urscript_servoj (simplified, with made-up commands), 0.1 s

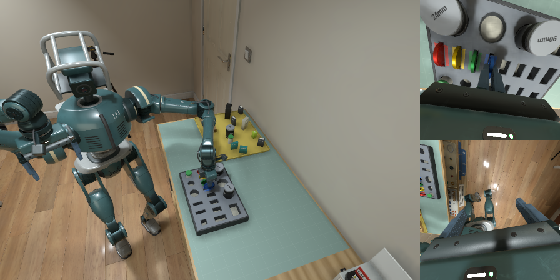R joints 158 40 -120 94 -41 107 -133, 355 -218 455, 0 0 -100, 0 -100 0, 110. L joints 79 52 -85 96 -100 88 109, 488 280 77, 3 5 -100, 91 -42 0, 6. Torso joints 381. Base. Camera 1002 -220 984, -54 52 -66, 68 73 2
right: servoj([2.7602, 0.7016, -2.0986, 1.6339, -0.7076, 1.8591, -2.3239])
right: rq_move(0)
left: servoj([1.3831, 0.9135, -1.4793, 1.6812, -1.7502, 1.5436, 1.9029])
left: rq_move(240)
set_torso([0.381])
set_base([0.000, 0.000, 0.0000])

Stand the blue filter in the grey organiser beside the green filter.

left: servoj([1.3726, 0.9115, -1.4829, 1.6772, -1.7579, 1.5322, 1.9021])
set_base([0.000, 0.000, 0.0001])
